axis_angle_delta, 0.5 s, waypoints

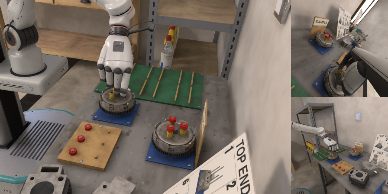R 624 -310 885, 0 -5 -100, 19 -98 5, 4, tips 24 47 155, 26 81 157, 9 64 89, -15 61 79, -31 59 72. Camera 804 -1033 1374, -12 82 -56, 98 17 5

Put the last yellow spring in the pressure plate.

position: 0.0 0.0 -1.1; rotation: 0.23 -0.35 0.91 0.2; gripper: 0.0; thumb: 0.2 0.5 -0.2; index: 0.1 -0.4 -0.2; middle: 0.0 0.0 0.0; ring: 0.0 0.1 0.0; little: 0.1 0.0 0.1
